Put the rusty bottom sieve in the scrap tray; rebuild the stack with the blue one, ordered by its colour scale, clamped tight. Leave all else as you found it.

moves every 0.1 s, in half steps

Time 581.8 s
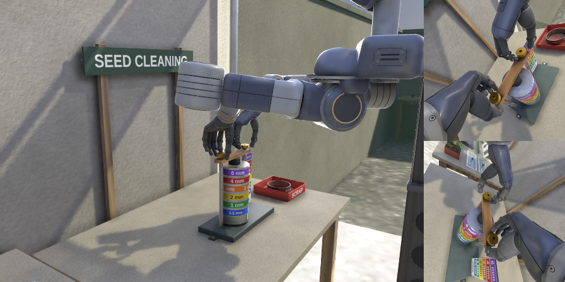C513 R529576558500600500413500451038t515520625i521573626m504574626r487574622l472576610e621526606 L508576527500600500548499413038t515480624i521427626m504427625r487426622l473424610e494517430

R504500499500414500500e457598490 L498498501500414500500
R504500499500404500500 L501498502498404501500
R503500501502394499500t500506500i500494500m500495500r500495500l500497500 L500498500498394501500t500495500i500507499m500504500r500505500l500503500
R502500499501388502500e403494474 L499500498498388501500e512498625
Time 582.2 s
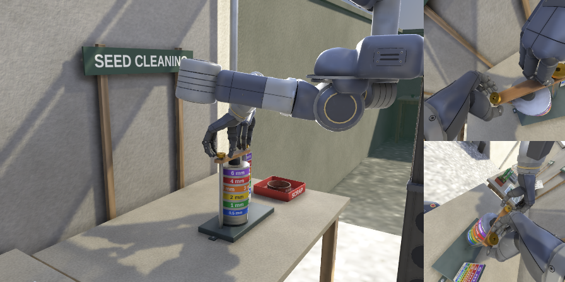C513 R529576558500600500465500406036t515521625i521572626m504573626r487573622l472576610e608540603 L508576528500600500594500465036t515479624i521428626m504428625r487427622l473424610e494515451

R502498499501398502500t500506500i500494500m500494500r500495500l500497500 L501500497498398501500t500495500i500506500m500504500r500505500e525470608
R502498499500440500500t500505500i500494500m500494500r500495500l500496500 L501498497498438501500t500496500i500504500m500504500r500505500l500503500e522466565
R503498498502480499500t499505500i500494500m500494500r500495500l500496500 Lt500496500i500499500m500504500r500505500l500503500
Rt499500500i500498500m500494500r500495500l500495500 Lt500496500m500504500r500505500l500504500
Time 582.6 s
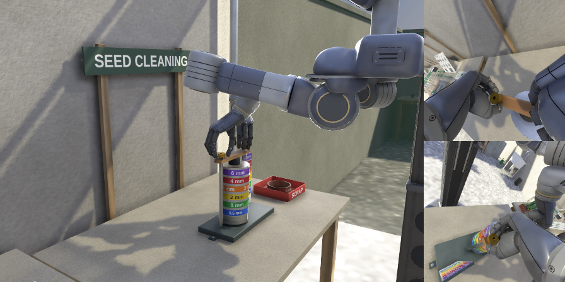C513 R529576558500600499513499401024t515526625i521565626m504566626r487566622l472571610e596537599 L507576528500600500599500513025t515473624i521434625m504432625r487434622l473428610e497511465

Rt500506498i500496498m500499499r500493500l500490500 L505500497500500500500t500496500m499500500r500505500l500505500
R502500499t501513496i500493497m500498498 L503500498t500496500r500505500l500505500
Rt502518495i500492497m500498498 Lt500496499i499503500m500502499r500501500l500505500
R502498499500508500500i500491498m501496499 L502500499500510500500t500491497i499507498m501505498
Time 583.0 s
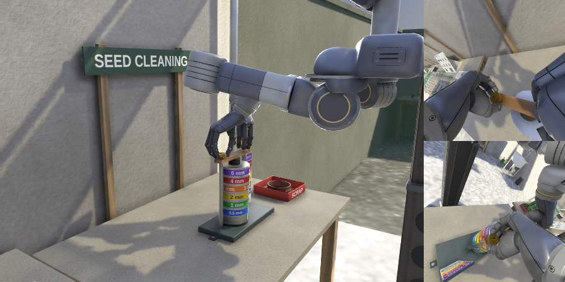C513 R529576558500600500512500401023t515527624i521565625m504565625r487560622l472562610e595537599 L508576528500600500599500513024t515471625i521432625m503431626r487439622l473433610e497511465

R501498497500544500500t501515496m501496499 L502500499500544500500t501485495i499510498m501507498
R502498496501582502500t501512497i499492498e573514525 L503498498500580500500t501488496i500508498e487488424
R502498496501598502500t500511497i499493498 L502498496500596500500t500491498i500505499m500505499
R501500497500600500500t501512497i499492498m500495498e580496521 L502498496500600500500t499490497e492502392
